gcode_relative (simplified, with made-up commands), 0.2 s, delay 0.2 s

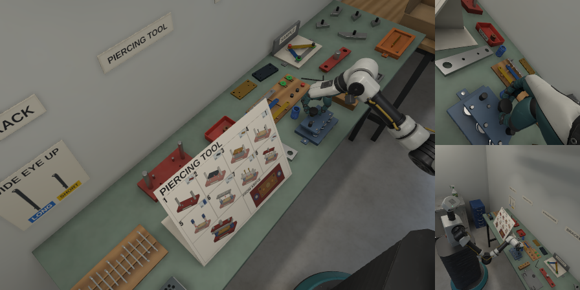R 548 -423 75, -1 1 -100, 97 25 -1, 26, tips 14 26 124, 24 67 125, 6 68 126, -10 41 59, -21 40 54. Base. Camera 384 379 917, 35 -46 -82, -81 -58 -2

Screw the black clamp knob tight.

G91 G1 X0.7 Y0.7 Z0.8 A-0.2 B0.1 C-23.2 S11.5
M100 (thumb) 0.1 1.2 0.0
M100 (index) -0.8 -1.5 -0.8
M100 (middle) 0.0 -1.5 -0.6
M100 (little) -0.5 1.2 -0.8
